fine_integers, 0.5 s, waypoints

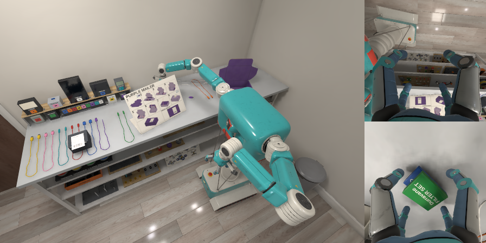R 399 -702 28, 0 -1 -100, -100 -8 0, 107, tips 0 -60 124, 60 0 124, 0 60 123, -60 0 123. L 349 197 168, 3 -25 -97, 57 80 -18, 94, tips 0 54 123, 53 0 123, 0 -54 123, -54 0 123. Base. Camera 670 570 973, -23 -65 -73, -94 33 0
39947,-70239,2772,23008,-21267,66,10701,0,-6039,12355,5975,0,12362,0,6002,12302,-5975,0,12312,34882,19726,16798,9017,28771,-3427,9423,0,5392,12312,5323,0,12329,0,-5371,12329,-5389,0,12327,0,0,0

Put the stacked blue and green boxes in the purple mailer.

39995,-70390,2756,23009,-21263,58,10792,0,-6069,12343,5939,0,12349,0,6039,12296,-5946,0,12292,34906,19723,16789,9041,28766,-3383,9510,0,5502,12298,5355,0,12327,0,-5356,12327,-5441,0,12279,-12,6,-14
